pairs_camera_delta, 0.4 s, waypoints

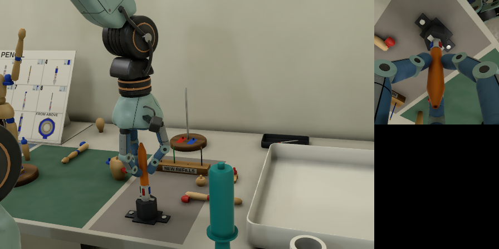R -87 83 768, 5 94 33, -100 3 7, 11, tips 0 -15 146, 11 8 146, -10 6 146. Base. Camera 1202, -4 -94 -33

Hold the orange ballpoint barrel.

position x=+0 y=-1 z=+0 rotation rx=+2.9 ry=+51.1 rz=+17.6 grip=-11 thumb thumb_x=+0 thumb_y=+19 thumb_z=-10 index index_x=-22 index_y=-15 index_z=-16 middle middle_x=+21 middle_y=-12 middle_z=-15 | base forward=+0 left=+0 turn_left=+0.0
